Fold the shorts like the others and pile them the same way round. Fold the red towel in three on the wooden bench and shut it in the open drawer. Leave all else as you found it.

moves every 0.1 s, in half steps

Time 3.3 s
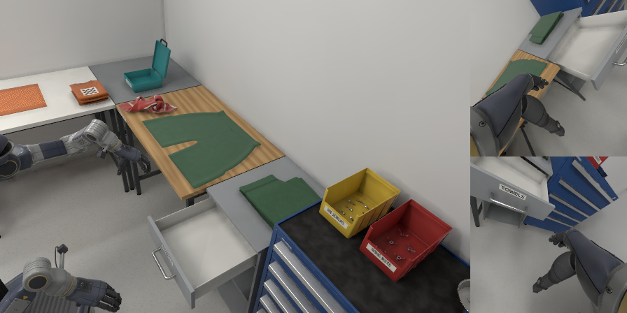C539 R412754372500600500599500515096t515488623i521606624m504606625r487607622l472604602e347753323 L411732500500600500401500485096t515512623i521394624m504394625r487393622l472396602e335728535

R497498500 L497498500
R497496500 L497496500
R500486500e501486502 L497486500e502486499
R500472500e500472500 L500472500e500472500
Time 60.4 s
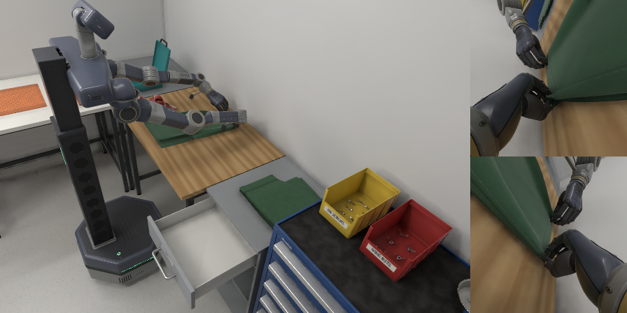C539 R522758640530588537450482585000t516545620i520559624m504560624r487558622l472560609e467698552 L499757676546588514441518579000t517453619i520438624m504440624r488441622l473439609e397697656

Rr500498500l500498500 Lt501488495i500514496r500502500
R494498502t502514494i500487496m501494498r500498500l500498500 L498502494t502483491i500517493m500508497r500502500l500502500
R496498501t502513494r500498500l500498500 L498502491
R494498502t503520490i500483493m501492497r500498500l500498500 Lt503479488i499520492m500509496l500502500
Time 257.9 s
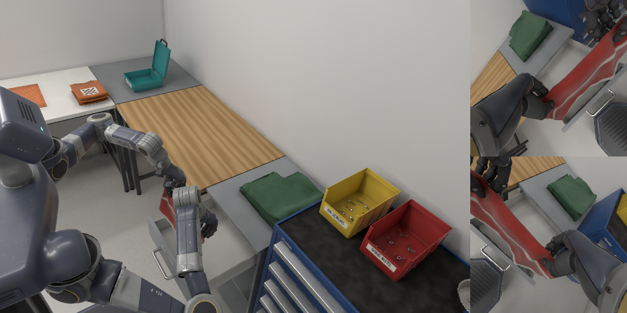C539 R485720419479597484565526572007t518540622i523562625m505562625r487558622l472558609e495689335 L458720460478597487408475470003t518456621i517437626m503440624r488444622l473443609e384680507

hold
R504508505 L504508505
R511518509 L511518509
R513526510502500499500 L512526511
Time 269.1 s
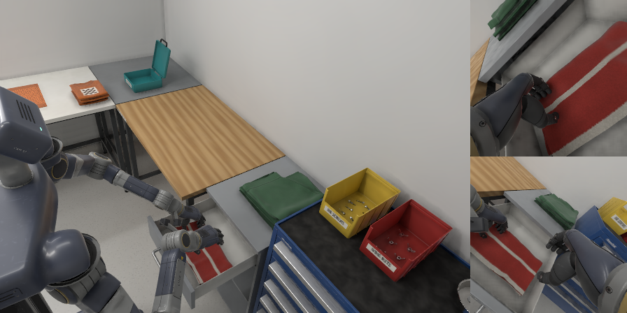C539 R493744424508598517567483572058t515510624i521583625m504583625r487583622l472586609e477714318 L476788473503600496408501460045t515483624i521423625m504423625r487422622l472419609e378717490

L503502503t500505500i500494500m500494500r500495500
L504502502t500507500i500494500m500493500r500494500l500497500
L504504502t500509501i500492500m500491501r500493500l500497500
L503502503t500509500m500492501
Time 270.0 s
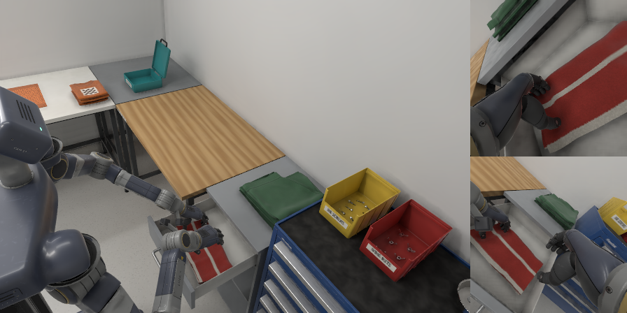C539 R493744424508598517567483572058t515510624i521583625m504583625r487583622l472586609e477714318 L478788474503600496408501460068t515495625i521411625m504413625r488411622l472412609e380717490

Lt501490500i500505500m500501500r500506500l500504500
Lt501481499i500510500m500505500r500507500
Lt501475498i500514500m500507500
Lt501482498m500507500r500507500l500504500
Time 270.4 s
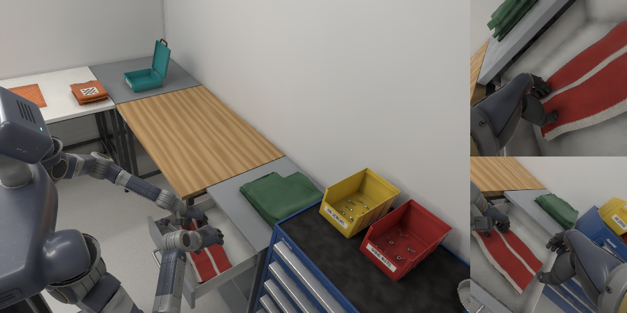C539 R493744424508598516567483572058t515510624i521583625m504583625r487583622l472586609e477714318 L478788474503600496408501460041t516475624i521421625m504418625r488417621l472416609e380717490

Lt500492498i500509499m500508499r500509500l500508500
Lt500499500m500507500r500511500l500510500
Lt500502500m500506500r500509500l500508500
Lt500503501i500502500m500503501r500506500l500505500
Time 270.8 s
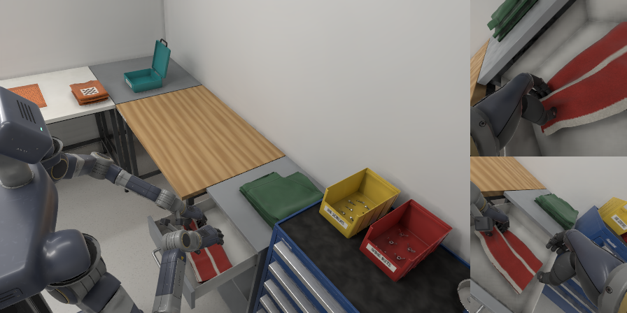C539 R493744424508598517567483572058t515510624i521583625m504583625r487583622l472586609e477714318 L478788474503600496408501460030t516472623i521427624m504427624r488428622l472427610e380717490

Lt499504501r500504500l500504500
L497502500r500503500
Lm500501500r500503500l500502500
Lr500503500
Lt500502500r500502500
L495502497t500506501i500497501m500497501r500497500l500496501
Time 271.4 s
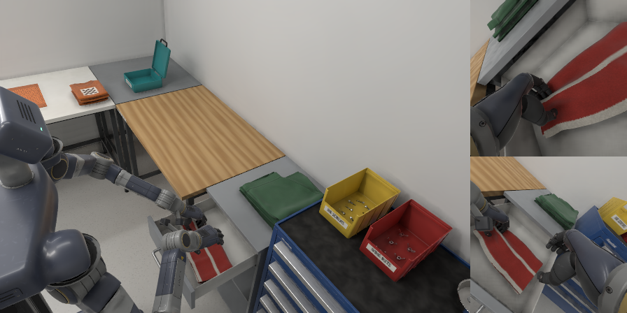C539 R493744424508598517567483572058t515510624i521583625m504583625r487583622l472586609e477714318 L478788474503600496408501460033t515476624i521428625m504428625r488431622l472430610e380717490

L492502496r500495500l500494500
L492504496t500515501i500488501m500488501r500487500l500484500
L492504496t500505500i500497500m500497500r500493500l500492500
L489502496t500513500i500489500m500489500r500486499l500490499
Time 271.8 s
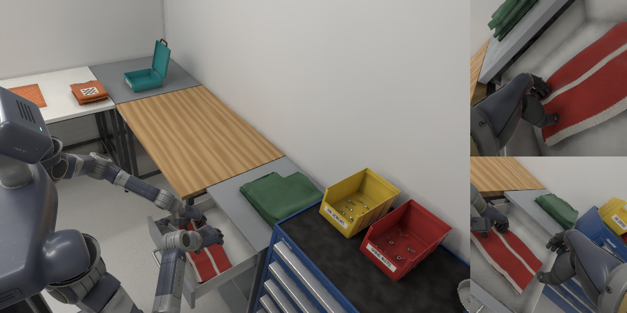C539 R493744424508598517567483572058t515510624i521583625m504583625r487583622l472586609e477714318 L477788474503600496408501460050t515485625i521420626m504420626r488421622l472417610e379717490

L489504496t500506499i500496499m500496499r500493499l501499499
L490504498t500515499i500488499m500487499r500485499l501492498
L492502496t500509499i500494499m499493499r500492500l500497500
L492502496t500516499i500486499m499486499r500485499l500493498
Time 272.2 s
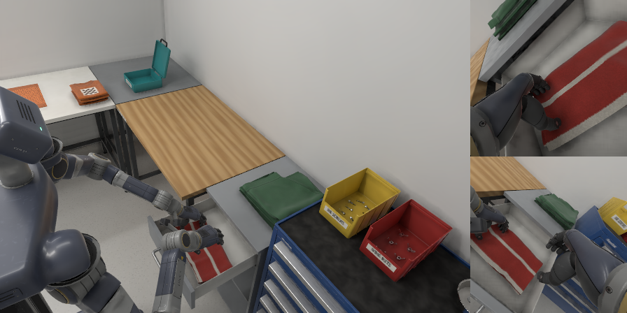C539 R493744424508598517567483572058t515510624i521583625m504583625r487583622l472586609e477714318 L476788473503600496408501460072t515497624i521410625m504410624r488408621l472410609e377718490

L492502496t500511499i500491499m499491500r500491499l500497499
L492502496t500515499i500487499m500486500r500487498l500492497
L490502498l500495498
L490502498t501508499i501492499m500490500r500493499l500494498
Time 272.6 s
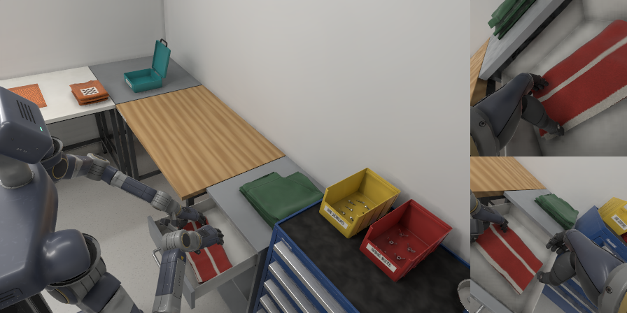C539 R493744424508598516567483572058t515510624i521583625m504583625r487583622l472586609e477714318 L474789472503600496408501460096t515513623i521396624m504396624r488394619l472403606e376718490

L492500496t500499500i501494499m500493500r500500501l500496498
L492500496t500495501i500496499r500504502
L493500498t500491503i500509503m500504501r500512502l500502501
L496500498t500483504i499518504m500511501l500503502
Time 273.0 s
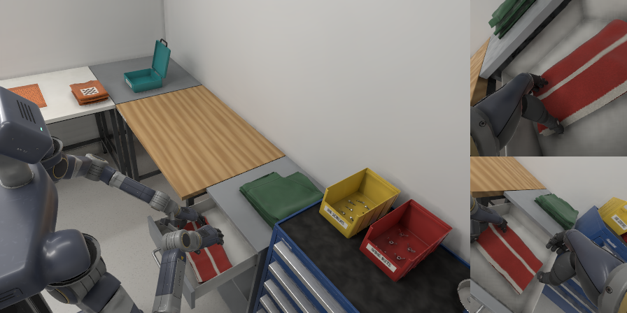C539 R493744424508598516567483572058t515510624i521583625m504583625r487583622l472586609e477714318 L473789472503600496408501460096t515507624i521396625m504394625r488400621l473402606e375719489

Lt500478504i499521504m500513502r500508501
Lt500484503m500509501r500504500l500502501
Lt500495501i500507500r500503500l500502501
Lt500505499i500501499m500501499r500503500
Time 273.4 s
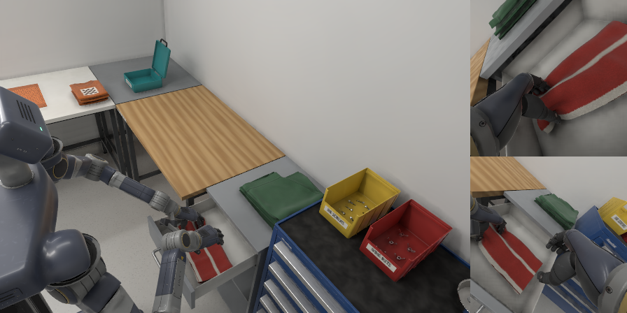C539 R493744424508598517567483572058t515510624i521583625m504583625r487583622l472586609e477714318 L473788472503600496408501460068t515491628i520410627m504405626r488406621l473405607e375719489

Lt500509499i500499499m500499500l500502501
Lt500509498m500499500r500503500l500502501
Ll500502501
Lt500505499i500499500
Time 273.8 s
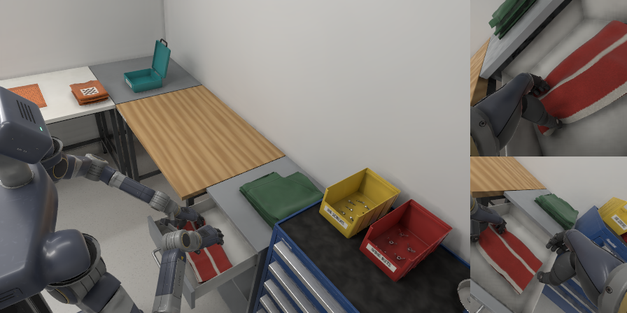C539 R493744424508598517567483572058t515510624i521583625m504583625r487583622l472586609e477714318 L473788472503600496408501460079t515500626i520409626m504404625r488409621l473408608e375719489

L497502500t500504499r500502500
Ll500501500
Lt500502499
L497500500
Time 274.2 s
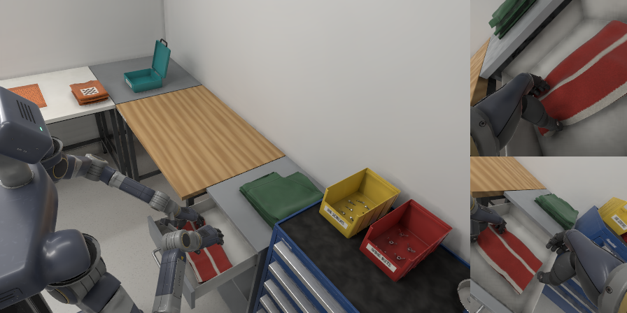C539 R493744424508598517567483572058t515510624i521583625m504583625r487583622l472586609e477714318 L473788472503600496408501460083t515504625i521408626m504404625r488410621l473409608e374719489

L497494500
L497486500
L498478501e506486513
L500468500i500499499l500501501
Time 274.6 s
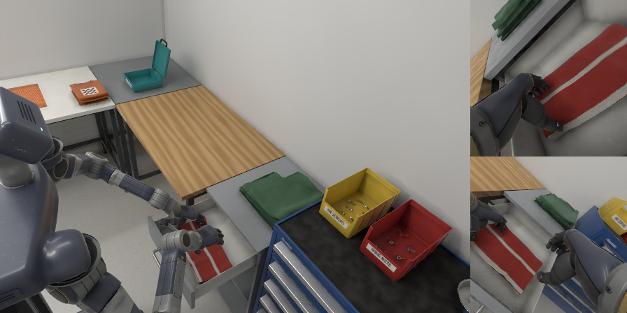C539 R493745424508598516567483572058t515510624i521583625m504583625r487583622l472586609e477714318 L473785472502600496408500460084t515505625i521408626m504404625r488410621l473409608e374717491

L499460498i500497500m500499500r500496500l500499500
L497452497t500498500i500495500r500492500l500494498
L495448497502500496500
L495446497502502493500t500499500i500499500r500499500l500497499
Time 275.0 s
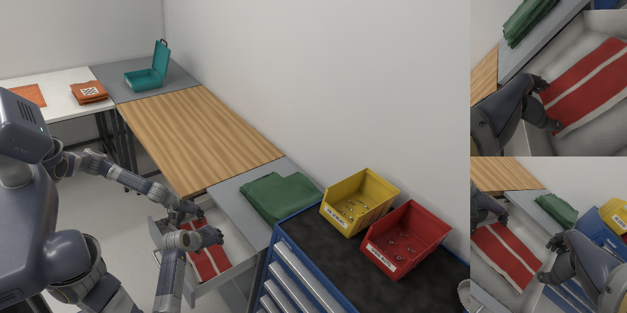C539 R493744424508598517567483572058t515510624i521583625m504583625r487583622l472586609e477714318 L472775472504600496408502460085t515503625i521403626m504403625r488403621l472404606e373715493

L492446496502502493500t500494501i500504500m500502500e489482515
L489442493502504493500t500498500i500501500r500503500l500502501e490478516
L486440493503504495500t500497500i500503500m500505500r500503500e487482513
L485436492504502492500t500499499i500503499m500505500r500504500l500503501e486484512
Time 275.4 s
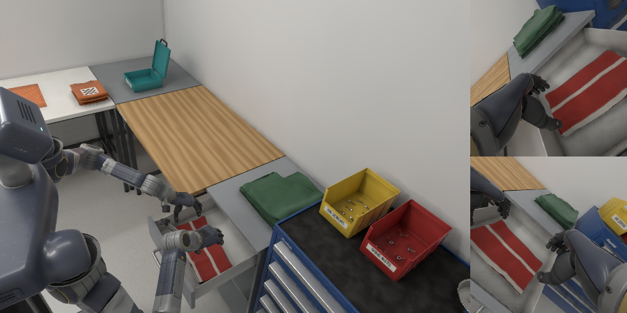C539 R493744424508598516567483572058t515510624i521583625m504583625r487583622l472586609e477714318 L470762471509600498408508462078t515500625i521406626m504406625r488407621l472406607e370711496

L484438490504502492500t500498500i500503500m500505500
L481440490503502495500t500497500i500503500m500505500r500504500l500503501
L480446488502502493500t500496500i501504500l500502501
L480452488502504493500m500504500r500504500l500504501
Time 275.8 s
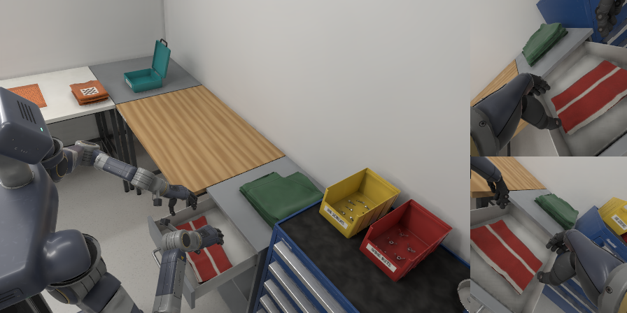C539 R493744424508598517567483572058t515510624i521583625m504583625r487583622l472586609e477714318 L467750468515599500408514464069t515496625i521411626m504412625r488411621l472409609e366708498

L478458487502504493500t500497500i500504500
L481468487503502495500i500501500m500501500
L489484493t500490500i500505500m500503500
Lt500499500i500501500m500501500
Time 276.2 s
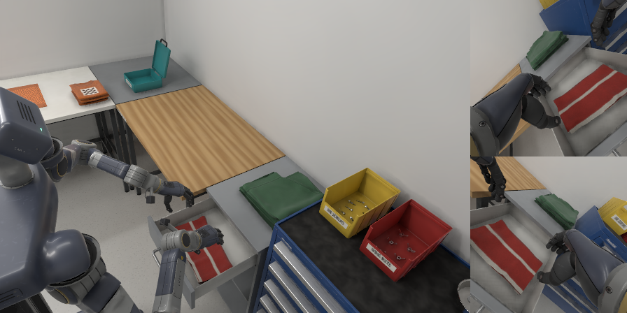C539 R493744424508598516567483572058t515510624i521583625m504583625r487583622l472586609e477714318 L464744467518598502408518466060t515490625i521415625m504415625r488413621l472412609e363708498

Lt500497500i500503500m500502500
Lt500503500i500499500m500499500
Li500499500
R496498498t500503500i500498500m500497500r500498500l500497500
R486500496503504495500t500506500i500497500m500499500 L495494504500502500500e495486507
